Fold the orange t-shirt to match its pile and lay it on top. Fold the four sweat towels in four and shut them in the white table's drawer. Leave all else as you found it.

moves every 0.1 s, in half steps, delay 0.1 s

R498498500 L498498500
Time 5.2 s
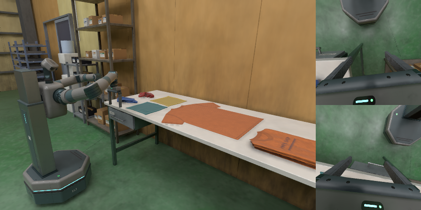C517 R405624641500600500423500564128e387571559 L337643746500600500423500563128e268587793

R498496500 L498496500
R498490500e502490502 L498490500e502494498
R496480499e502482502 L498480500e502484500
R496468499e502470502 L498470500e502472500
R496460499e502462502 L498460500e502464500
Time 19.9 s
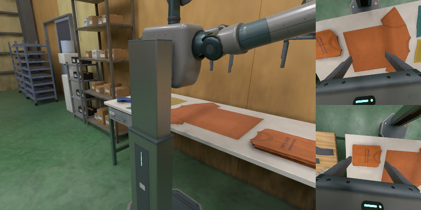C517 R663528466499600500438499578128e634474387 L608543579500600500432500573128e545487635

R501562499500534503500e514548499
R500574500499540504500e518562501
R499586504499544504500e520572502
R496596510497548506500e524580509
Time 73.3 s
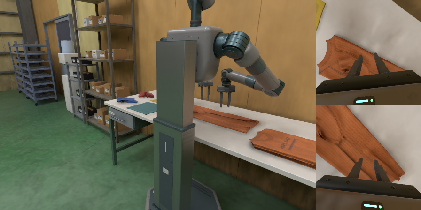C517 R631617605505600505598496483044e677561531 L608617662506600506598496483045e534511688

R420500559497544506500e452494587 L566500520497544506500
R419500561499544504500e442502583 L569500520497544506500
R419502561499542504500e443498581 L569500520499544504500
R417504562499542504500e439496580 L569502517499542504500
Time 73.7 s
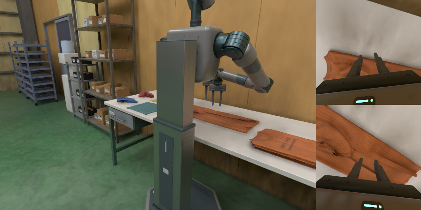C517 R617617616502600502591498458044e669560547 L620617666503600502591499458045e545510686

R417504565500544503500e432500576 L569504517499542504500
R420506565500544503500 L568506515499542501500
R428506556500538503500 L561506513499538501500
R442506547501530501500 L550506508500532500500
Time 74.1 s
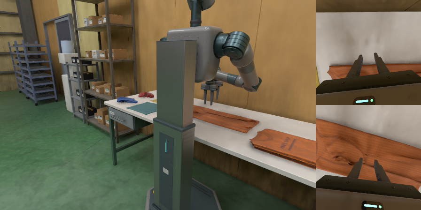C517 R604619627501600500577499437044e657560560 L631618669501600500578500437045e555511682

R463502528501518501500 L531502505500520500500
L516500501
R496498502
hold
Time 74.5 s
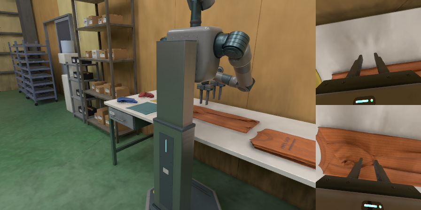C517 R598619632500600500570500429044e649562566 L637619671500600500570500428045e561513679

hold
R500498497500500500500
B499503500
B494510501
B487521502
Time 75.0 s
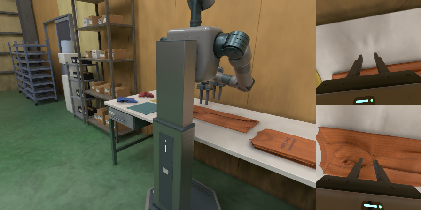C517 R597619633500600500570500429044e649562566 L636619671500600500570500428045e560513679

B480533502
B474543503
B470549504
B467553505
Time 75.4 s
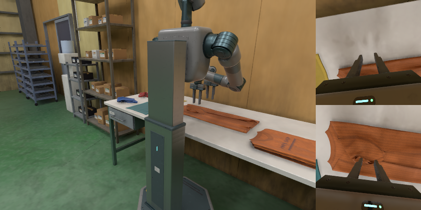C517 R579619637500600500571500429044e635562570 L619619676500600500570500429045e545513683

B467555504
B467554504
B469551504
B473545504
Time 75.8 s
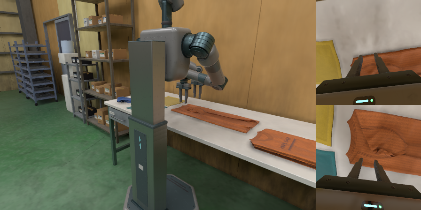C517 R552619645500600500571500430044e608562579 L590619685501600500571500430045e518513690

B478537503
B484527503
B490516502
hold
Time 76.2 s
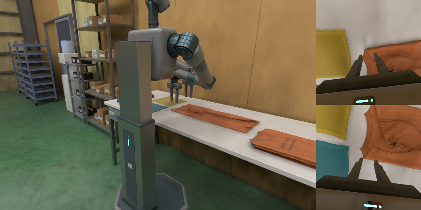C517 R534619650501600500572500431044e590562584 L572619690501600500572499431045e498513695

hold
hold
hold
hold
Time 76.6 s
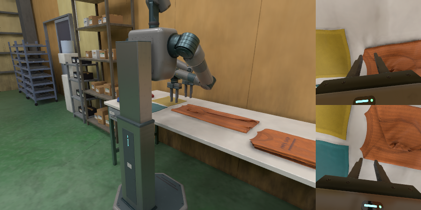C517 R535619650500600500572500431044e588562585 L573619689500600500572500431045e497513695

hold
hold
hold
hold
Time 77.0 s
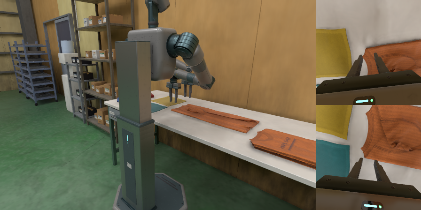C517 R534619650500600500572500431044e588562585 L572619690501600500572500431045e496513696

R506510491500502500500 L508510491500502500500
R510524487 L514524486
R514542483500504500500 L521542479500504500500
R515552482501504501500 L525554477501504501500
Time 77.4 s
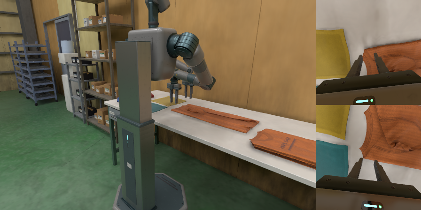C517 R535623649500600500571500430044e588563583 L574623688500600500571500430045e498516694

R513562484501504501500 L521562482501504501500
R508564489500504500500 L513564487
R503558494500502500500 L504558493
R500548497 L500548497
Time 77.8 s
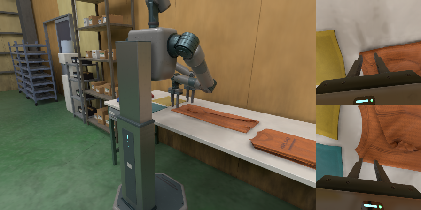C517 R537632647500600500570500428044e589567580 L577632686499600500570501428045e503522691

R500530497 L500530497e513520487
R500514497
hold
hold
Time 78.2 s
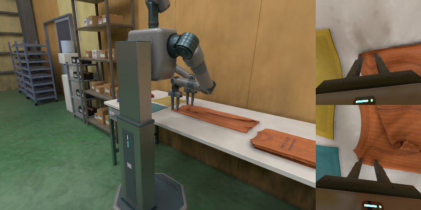C517 R537638647500600500570500428044e587569578 L577638686500600500570500429045e504526689

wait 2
R500502497 L499500499
R500508497 L500506497
R500510497 L500510497
R500510497 L500510497
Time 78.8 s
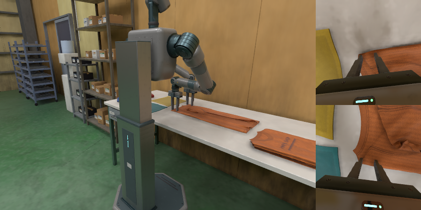C517 R537638647500600500570500428044e587569578 L577638686500600500570500429045e504526689

R499508499 L499504499
hold
R500502497
hold
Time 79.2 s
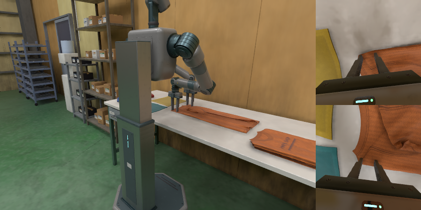C517 R537639647500600500570500428044e587570578 L577639686500600500570500428045e504527688

L500502497
L499504496
R500504497500500500495 L499504496500500500494
R501504496 L500502494
R504502493500500500492 L501502493500500500490
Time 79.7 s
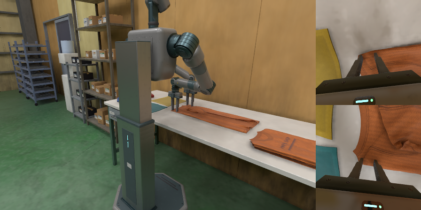C517 R537639647500600500570500428040e587570578 L577639686500600500570500428039e504527688

R506502491 L504504493
R506504491500500500496 L504504493501500501493
R507504490 L504504490
R507504490500500500493 L503504492501500501495
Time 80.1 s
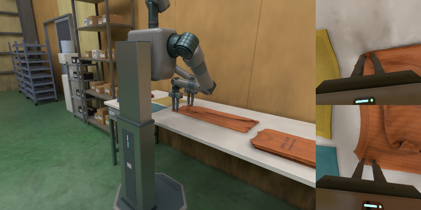C517 R538639646500600500570501429029e588570577 L578639685500600500570500429028e505528688

R508504491 L504502490
R508504491500500500495 L503504492499500501494
R508504491 L504504490
R507504490500500500494 L503504492500500500495
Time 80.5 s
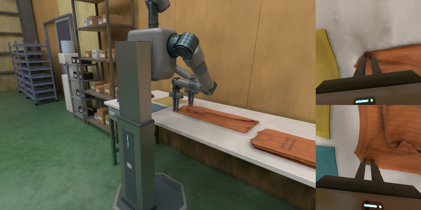C517 R539639645499600500570501429018e589570576 L579639684500600500570500429018e506528687

R507502490 L504504490
R506504491499500499495 L504504490500500500495
R507504490 L504504490
R506504491 L504504490499500501495
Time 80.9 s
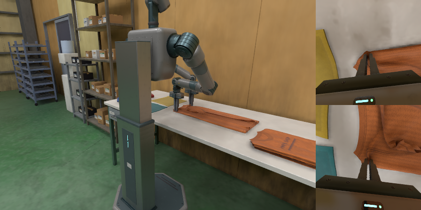C517 R540639644500600500570501429008e590570575 L580639683501600500570500429009e507528687

R507504490 L504504490501502501495
hold
hold
L499504496500500500500
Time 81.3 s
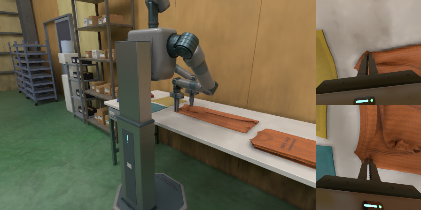C517 R540639644500600500570500429008e590570575 L581639682500600501570500428005e508528686

L499504496
hold
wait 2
R503496494 L500496494
R504488493 L500488494
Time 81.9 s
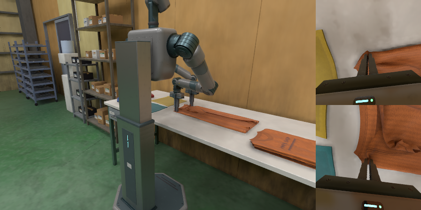C517 R540639644500600500570500429008e590570575 L581639682500600501570500429005e508528686

R507476490 L504476493
R508464489 L508464489
R515450482500500500495 L515450482
R524442473 L523440472
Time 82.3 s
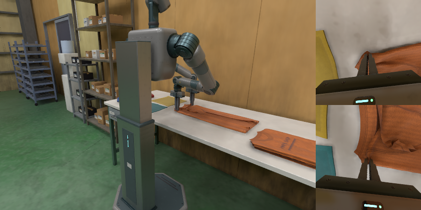C517 R542636642500600500570500429008e592569574 L582636681500600500570500428005e508526687

R532436465 L531434466
R537436460 L535436462e532466487
R535438459 L538436459e535466484
R537438460e554462480 L537438457e537466483
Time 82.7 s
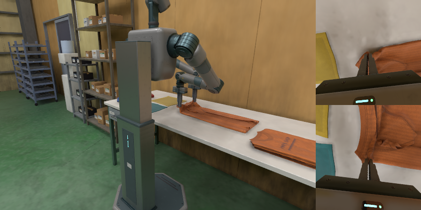C517 R547625637500600500570500429005e599566571 L587625676500600500570500428005e510521687

R537438460e561450484 L537438460
R538440459500500500500e562446483 L537438460
R538440459e565436483 L538440459
R539442457e562436480 L538440456
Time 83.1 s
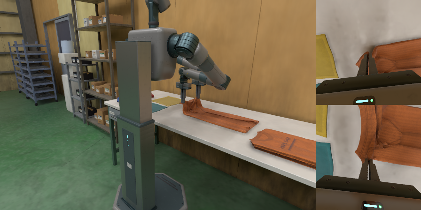C517 R553615630500600501570501429005e608559568 L593615670500600500570500429005e516514684

R538442456e555444476 L538440456
R538442456e554442474 L538440456
R538442456e555434473 L538442456
R539442457e552436470 L539442457
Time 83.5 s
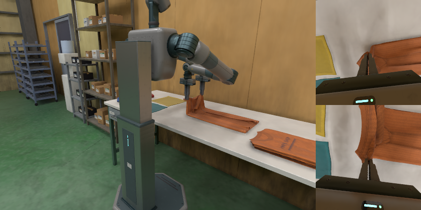C517 R560605623500600501570501429005e618549564 L600605662500600500570500428005e521509681

R538444456e545448466 L539442457
R539444455 L539442457
R539444455 L539442457
R541444456 L538444456
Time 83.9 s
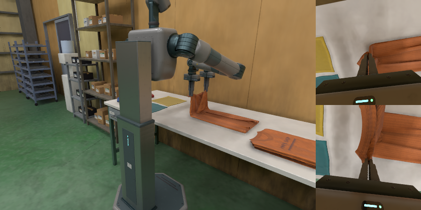C517 R567596616500600501570501428005e627539558 L607596655500600500570500428005e527504676

R538444456e541438459 L539444457
R539444457e541426459 L538444456
R539444457 L539444457
R539446455 L539446455
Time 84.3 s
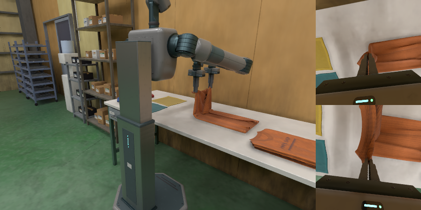C517 R575586609500600501570501429005e633530551 L614586648500600500570500428005e533500670

R539446455 L541446456
R539446455 L539446455e538476448
R539448455 L539446455
R538448456 L538446456
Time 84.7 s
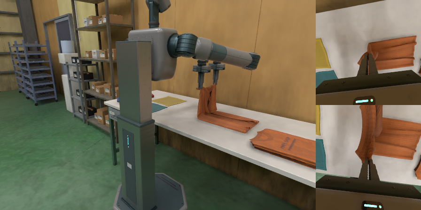C517 R582577601500600501570501429005e639522541 L622578640500600500570500428005e539496662

R535454462 L534452460
R528462469 L528462469
R517476480 L515476482
hold
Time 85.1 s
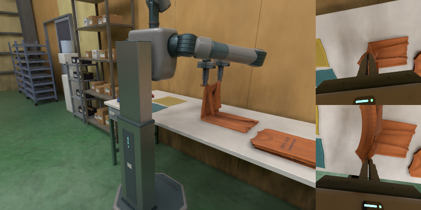C517 R588570594500600501570501429005e642516531 L629570633500600500570501428005e546492652

hold
hold
hold
hold
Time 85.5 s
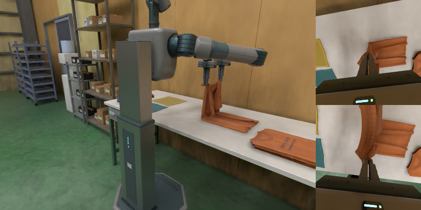C517 R589570594500600500570500429005e642515530 L629569634500600500570500428005e546492652

R496498499
L494496500
hold
R496498501
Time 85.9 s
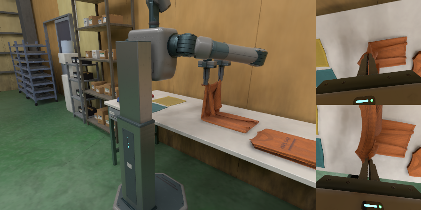C517 R589570594500600501570501429005e642515530 L629569633500600500570500428005e546492652

hold
hold
L496498499
hold
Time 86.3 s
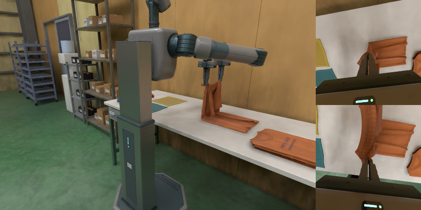C517 R589570594500600500570500429005e642515531 L629569634500600500570500428005e546492653

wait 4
R494498500
L496498501
R493498501 L493498501 B500498500
R492498503 L490498504 B500497500
R490498504 L490498504 B501496500
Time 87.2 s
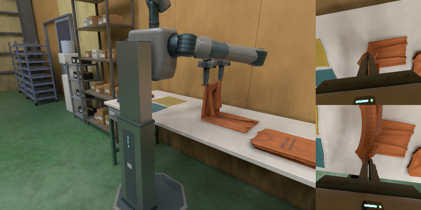C517 R588570594500600500570500429005e643516531 L628569633500600500570500428005e546492653

R490498504 L489496506 B501496500
R489498509 L487496507 B501495500
R486498509 L486498509 B501494500
R482498510 L483498509 B501493500
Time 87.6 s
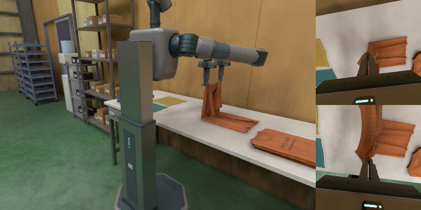C517 R589570594500600500570500428005e644516531 L629569634500600500570500428005e546492653

R482498510 L482498510 B501493500
R480498511 L480498511 B501492500
R479498513 L479496513 B501491500
R477498514 L477498514e490498516 B502490500
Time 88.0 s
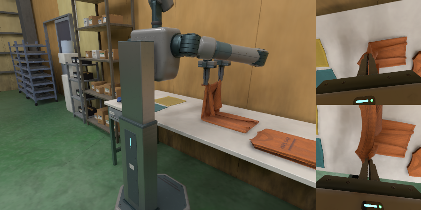C517 R589570594500600500570500428005e646516533 L629569633500600500570500428005e547491655

R477498514 L476498516e489494517 B502490500
R476498516 L473498516 B502489500
R475498517 L473498516 B501488500
R472496517 L470496516 B502488500
